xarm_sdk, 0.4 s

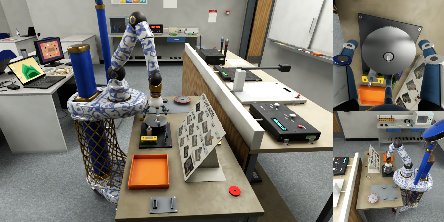R 329 -107 895, 0 0 -100, 99 -15 0, 142, tips 0 -81 147, 70 40 147, -70 40 147. Base. Camera 549 -1150 1512, -13 87 -47, 99 15 0
arm.set_servo_cartesian([328.7, -107.0, 894.5, 179.8, 0.2, 81.5])
arm.set_gripper_position(850)
arm.move_thumb(0.0, -81.2, 146.7)
arm.move_index(69.7, 39.8, 146.8)
arm.move_middle(-69.8, 40.2, 147.2)
base.move(0.0, 0.0, 0.0)

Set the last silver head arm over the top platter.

arm.set_servo_cartesian([331.2, -106.3, 902.5, 179.8, 0.2, 81.5])
arm.set_gripper_position(805)
arm.move_thumb(0.0, -72.2, 146.6)
arm.move_index(63.3, 36.4, 146.6)
arm.move_middle(-64.0, 36.5, 147.1)
base.move(-0.2, -0.1, 0.0)
